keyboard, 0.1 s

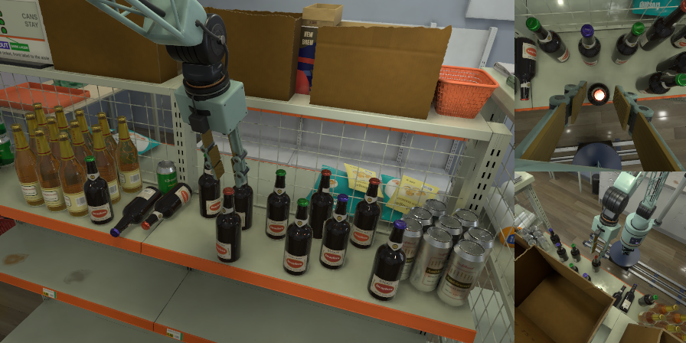R -54 430 760, 15 95 27, 86 1 -50, 52. Base. Camera 1668, 2 49 87, 100 -4 0

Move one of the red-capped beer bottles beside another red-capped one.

> d1
